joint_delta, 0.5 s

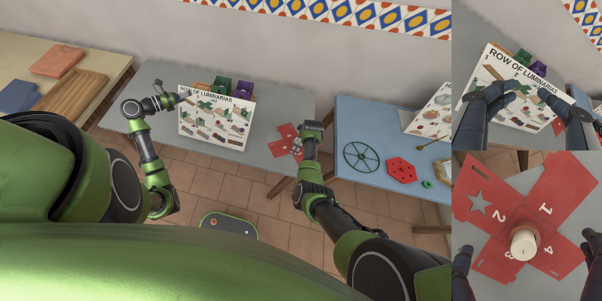R joints 2 25 60 -10 -46 -164, 677 -256 47, -1 0 -100, -97 24 1, 126, tips 0 -91 135, 12 89 137, -12 89 137. L joints 37 4 114 82 -84 76, 581 345 337, 82 -20 -54, 13 -85 51, 33, tips 0 26 145, 12 -24 146, -12 -24 146. Torso joints 723. Base. Camera 94 17 908, 43 12 -90, 27 -96 0

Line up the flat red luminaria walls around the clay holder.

R500508450491543512500t500512507i500492505m500492504 L500500500500500500499t500500499i500500500m500499500
